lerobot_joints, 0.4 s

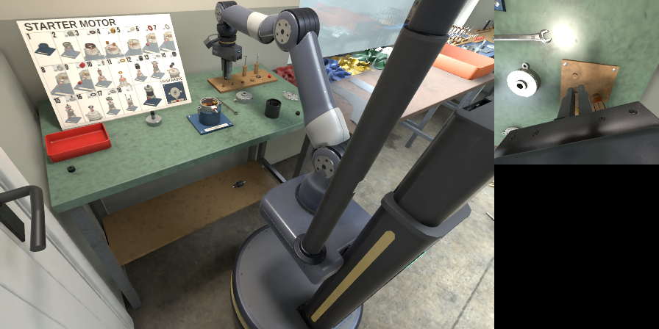R joints -5 49 42 -2 89 -111, 648 43 908, -1 -3 -100, 90 43 -2, 9. Torso joints 352. Base. Camera -227 519 1353, 59 -43 -69, -51 -85 9
{"j1.pos": -4.7, "j2.pos": 48.9, "j3.pos": 42.3, "j4.pos": -1.5, "j5.pos": 89.1, "j6.pos": -111.0, "grip.pos": 8, "t1.pos": 352.5, "forward.pos": 0.0, "left.pos": 0.0, "turn_left.pos": 0.0}

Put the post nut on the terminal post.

{"j1.pos": -17.0, "j2.pos": 37.4, "j3.pos": 59.1, "j4.pos": -23.1, "j5.pos": 87.6, "j6.pos": -95.4, "grip.pos": 6, "t1.pos": 352.5, "forward.pos": 0.0, "left.pos": 0.0, "turn_left.pos": 0.0}
